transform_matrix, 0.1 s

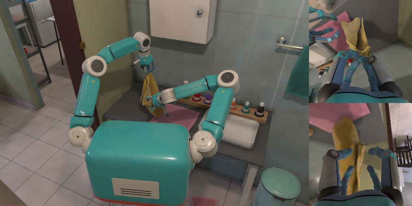R 439 -1 189, 60 47 -65, -8 84 54, 54, tips 0 -34 124, 33 0 123, 0 33 123, -34 0 123. L 528 38 342, 24 -6 -97, 3 100 -5, 0, tips 0 -1 120, 13 0 121, 0 -8 117, -7 0 121. Base. Camera -689 -180 1020, 80 12 -59, 13 -99 -3
right matrix: -0.796 -0.080 0.600 0.439 0.270 0.840 0.471 -0.001 -0.541 0.537 -0.647 0.189; gripper: 0.054; thumb: 0.000 -0.034 0.124; index: 0.033 0.000 0.123; middle: 0.000 0.033 0.123; ring: -0.034 0.000 0.123
left matrix: -0.970 0.029 0.241 0.528 0.015 0.998 -0.060 0.038 -0.243 -0.054 -0.969 0.342; gripper: 0.000; thumb: 0.000 -0.001 0.120; index: 0.013 0.000 0.121; middle: 0.000 -0.008 0.117; ring: -0.007 0.000 0.121
base: 0.000 0.000 0.000

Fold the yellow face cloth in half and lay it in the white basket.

right matrix: -0.797 -0.080 0.599 0.439 0.269 0.840 0.471 -0.001 -0.541 0.536 -0.648 0.189; index: 0.034 0.000 0.123; middle: 0.000 0.034 0.123; ring: -0.034 0.000 0.124
left matrix: -0.970 0.029 0.241 0.528 0.015 0.998 -0.060 0.038 -0.243 -0.055 -0.969 0.342; thumb: 0.000 -0.019 0.106; index: -0.014 0.000 0.102; middle: 0.000 0.008 0.107; ring: 0.020 0.000 0.100
